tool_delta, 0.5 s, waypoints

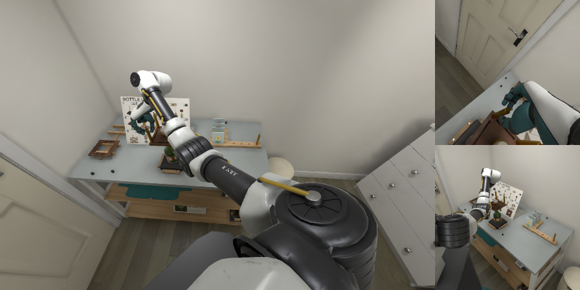R -303 456 508, 2 100 -1, -98 1 -20, 20, tips 15 29 125, 24 64 125, 6 65 125, -10 40 65, -21 38 58. Base. Head -41 46. Camera 1476, 1 73 68, 100 -1 0

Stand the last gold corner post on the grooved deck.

R500499454500500500499t500500499i500500500r500500500l500500501 B500500500
